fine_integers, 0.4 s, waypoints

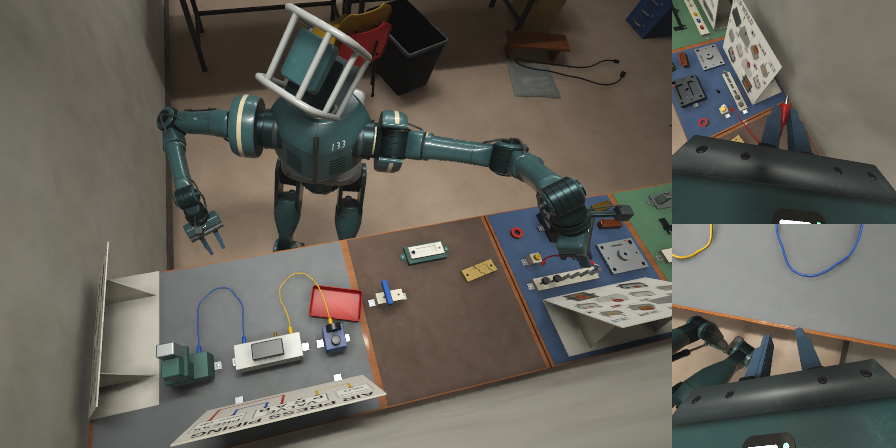R 320 -316 62, 39 32 -86, 64 -76 1, 32. L 425 635 496, 25 64 -72, 93 -36 0, 11. Base. Camera 780 72 1223, -46 1 -89, -9 99 5
31992,-31602,6206,-27017,-9901,-7373,3165,42478,63520,49621,-21304,-14588,-8599,1096,0,0,0

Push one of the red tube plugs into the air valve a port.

31957,-31642,6188,-26984,-9903,-7395,3166,42662,61528,59621,-22659,-12857,-9350,43,6,-17,-1
